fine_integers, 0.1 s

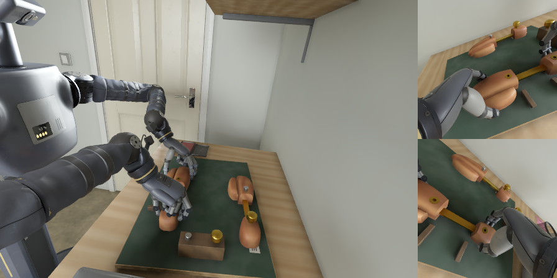R 513 -104 42, -2 2 -100, 100 0 -2, 45, tips 15 15 124, 23 75 125, 6 76 125, -10 43 56, -22 41 51. L 493 94 32, 2 -34 -94, -100 -5 0, 77, tips 15 -3 125, 23 -96 126, 6 -95 125, -10 -43 56, -22 -42 51. Base. Camera 616 -517 461, -3 91 -41, 99 7 8
51257,-10413,4244,-22039,-21974,91,4484,1479,1542,12439,2320,7461,12514,632,7590,12521,-989,4280,5559,-2196,4141,5078,49330,9389,3200,20865,-19880,3677,7713,1466,-339,12483,2323,-9621,12613,553,-9484,12526,-986,-4274,5564,-2173,-4160,5090,0,0,0

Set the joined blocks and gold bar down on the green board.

51195,-10342,4930,-22024,-21962,87,4753,1479,1342,12439,2320,7661,12514,632,7790,12521,-999,4301,5526,-2165,4140,5082,49351,9311,3185,20844,-19874,3677,6227,1693,-2043,12478,2280,-9014,12711,578,-8486,12516,-1002,-4254,5608,-2136,-4160,5095,-6,0,-2
